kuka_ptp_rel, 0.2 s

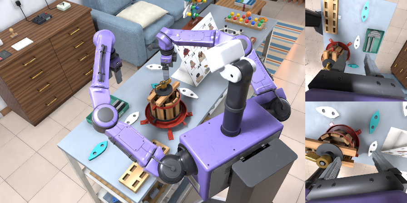R joints 127 8 54 63 104 102 -38, 581 -60 275, 0 0 -100, 74 -67 0, 94. L joints 119 30 84 60 -15 -143 23, 581 225 381, 0 0 -100, 91 40 0, 52. Torso joints 721. Base. Camera -359 457 1206, 63 -27 -73, -49 -87 -10

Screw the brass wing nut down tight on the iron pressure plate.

R: PTP_REL {A1 3.24, A2 2.40, A3 0.51, A4 7.64, A5 1.34, A6 -2.25, A7 1.31}
L: PTP_REL {A1 -0.14, A2 0.03, A3 0.06, A4 -0.13, A5 -0.12, A6 0.02, A7 -0.17}
